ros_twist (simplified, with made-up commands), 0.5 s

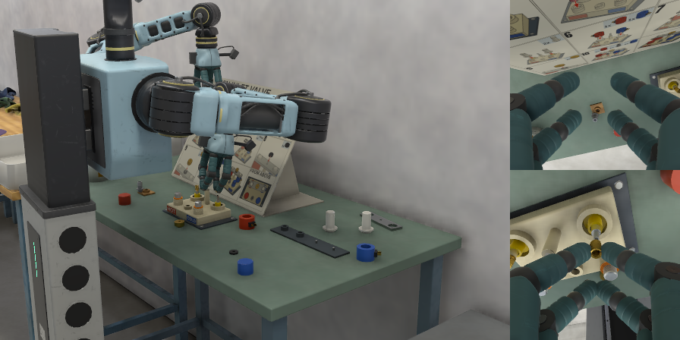R 273 23 862, -24 2 -97, -17 -99 2, 5, tips 19 -10 131, 19 12 131, -19 8 131, -19 -5 131. L 402 284 1033, 0 0 -100, -17 -99 0, 24, tips 19 20 131, 19 -20 131, -19 -19 131, -19 19 131. Base. Camera -462 -1439 1354, 49 83 -27, 86 -51 -1

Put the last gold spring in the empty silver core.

right_twist: {linear: {x: 0.002, y: -0.002, z: -0.012}, angular: {x: 0.00, y: 0.00, z: 0.00}}
right_gripper: {position: 0.000}
right_thumb: {thumb_x: 0.000, thumb_y: 0.000, thumb_z: 0.000}
right_index: {index_x: 0.000, index_y: 0.000, index_z: 0.000}
right_middle: {middle_x: 0.000, middle_y: 0.000, middle_z: 0.000}
right_ring: {ring_x: 0.000, ring_y: 0.000, ring_z: 0.000}
left_twist: {linear: {x: 0.000, y: 0.000, z: 0.000}, angular: {x: 0.00, y: 0.00, z: 0.00}}
left_gripper: {position: 0.024}
left_thumb: {thumb_x: 0.000, thumb_y: 0.000, thumb_z: 0.000}
left_index: {index_x: 0.000, index_y: 0.000, index_z: 0.000}
left_middle: {middle_x: 0.000, middle_y: 0.000, middle_z: 0.000}
left_ring: {ring_x: 0.000, ring_y: 0.000, ring_z: 0.000}
cmd_vel: {linear: {x: 0.000, y: 0.000}, angular: {z: 0.000}}
